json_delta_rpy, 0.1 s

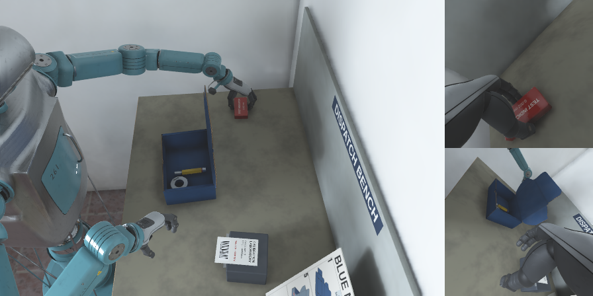R 446 -222 145, 17 -1 -99, 52 85 8, 67, tips 15 5 124, 21 88 125, 4 88 126. L 681 407 18, 0 0 -100, -100 0 0, 51, tips 15 -12 125, 21 -79 126, 4 -79 126. Base. Camera 634 -677 1046, -2 65 -76, 100 -1 -3

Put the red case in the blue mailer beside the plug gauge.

{"left": {"grip": 0.46, "thumb": {"thumb_x": 0.0, "thumb_y": -1.0, "thumb_z": 0.0}, "index": {"index_x": 0.0, "index_y": 1.4, "index_z": 0.0}, "middle": {"middle_x": 0.0, "middle_y": -2.6, "middle_z": 0.0}}}
